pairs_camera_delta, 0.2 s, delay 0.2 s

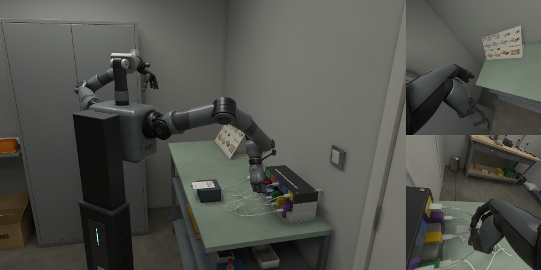R 290 272 1412, 30 88 38, -29 46 -84, 0, tips 17 37 107, 24 52 108, 6 44 68, -13 41 61. L -331 -293 1857, -1 95 30, -47 26 -84, 96, tips 17 13 122, 29 -106 123, 6 -107 125, -18 -107 121. Base. Camera 1668, 1 -95 -30

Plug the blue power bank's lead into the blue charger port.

R: position x=+5 y=+0 z=+1 rotation rx=+0.0 ry=-0.1 rz=+0.2 thumb thumb_x=+1 thumb_y=+3 thumb_z=-2 index index_x=+0 index_y=-2 index_z=-2 middle middle_x=+0 middle_y=+0 middle_z=+0 ring ring_x=+0 ring_y=+0 ring_z=+1 | L: position x=+0 y=+0 z=+0 | base forward=+0 left=+0 turn_left=+0.0
